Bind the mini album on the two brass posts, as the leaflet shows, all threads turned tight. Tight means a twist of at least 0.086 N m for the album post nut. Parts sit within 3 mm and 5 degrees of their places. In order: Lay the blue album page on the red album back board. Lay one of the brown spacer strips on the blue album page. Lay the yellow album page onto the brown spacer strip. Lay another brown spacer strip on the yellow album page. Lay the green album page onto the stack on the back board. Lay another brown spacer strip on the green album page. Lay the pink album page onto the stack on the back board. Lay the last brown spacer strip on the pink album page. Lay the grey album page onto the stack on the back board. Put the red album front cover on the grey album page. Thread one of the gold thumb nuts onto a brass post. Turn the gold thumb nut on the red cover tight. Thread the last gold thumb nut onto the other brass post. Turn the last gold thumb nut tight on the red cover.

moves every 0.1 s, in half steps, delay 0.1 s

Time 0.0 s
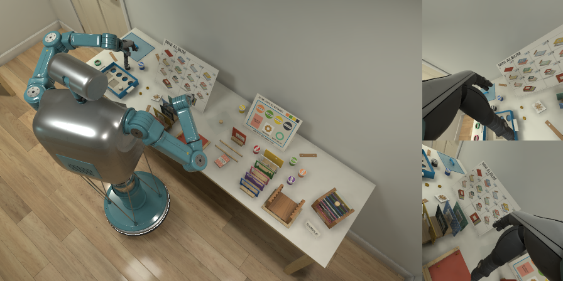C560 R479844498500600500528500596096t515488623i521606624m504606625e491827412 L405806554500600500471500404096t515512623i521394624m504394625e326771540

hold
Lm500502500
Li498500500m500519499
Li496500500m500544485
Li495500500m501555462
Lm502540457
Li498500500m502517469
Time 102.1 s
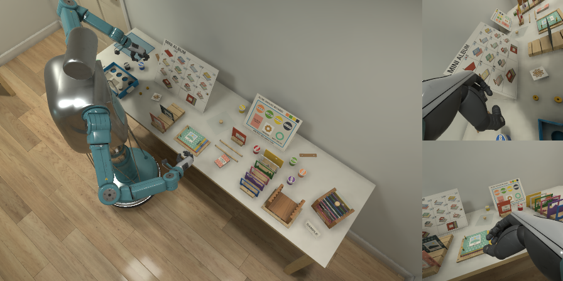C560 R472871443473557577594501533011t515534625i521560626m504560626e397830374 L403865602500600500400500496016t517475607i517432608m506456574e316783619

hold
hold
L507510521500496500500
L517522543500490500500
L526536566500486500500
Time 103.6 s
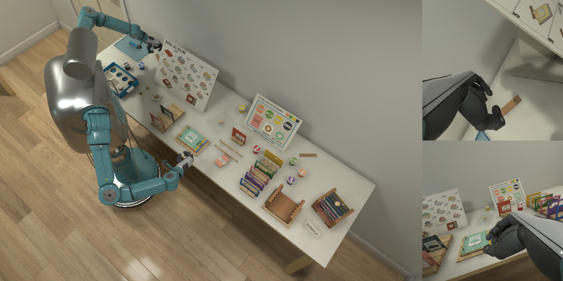C560 R473871443472557577594501533011t515534625i521560626m504560626e397830374 L420892646500600499407500463016t517475607i517432608m506456574e340805623

L501544506
L498526501
L500510500
hold
hold
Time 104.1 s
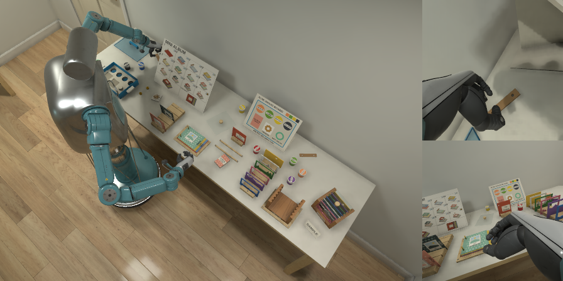C560 R473871443472557577594501533011t515534625i521560626m504560626e397830374 L420900648500600500407500463016t517475607i517432608m506456574e343808622

L502514499
L501528497
L499534498
L500530500500498500500
L500524500
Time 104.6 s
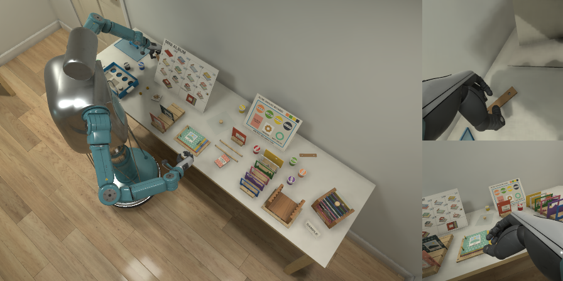C560 R473871443472557577594501533011t515534625i521560626m504560626e397830374 L420906647500600500407500462016t517475607i517432608m506456574e346812621

L500520500
L500514500
hold
Lt500499500
Li500499501
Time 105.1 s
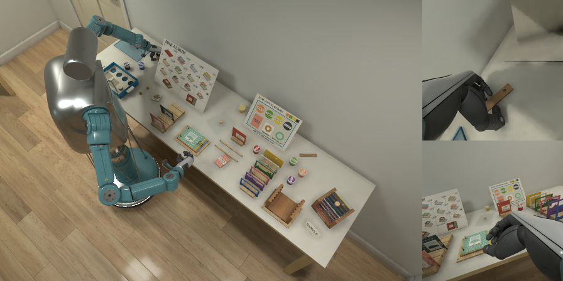C560 R473871443472557577594501533011t515534625i521560626m504560626e397830374 L421909647500600500408500462015t517475606i517432607m506456574e347814621

Lt500497500i500502501
Lt500495500i500504501
Li500505500
Li501505500
L497502499t501498500i501505500
Lt500498500i500505500
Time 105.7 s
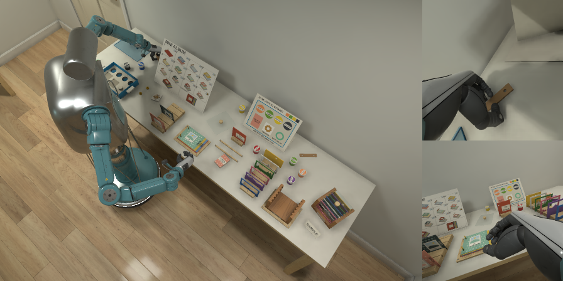C560 R473871443472557577594501533011t515534625i521560626m504560626e397830374 L421909647500600500408500462008t517470606i518438608m506456574e347814621

Lt500502500i500501500
Lt500499499i500502499m500500498
Lt500498498m500500497
Lt501496499i501503499m500500497
Lm500500497
Lt500497499m500500497
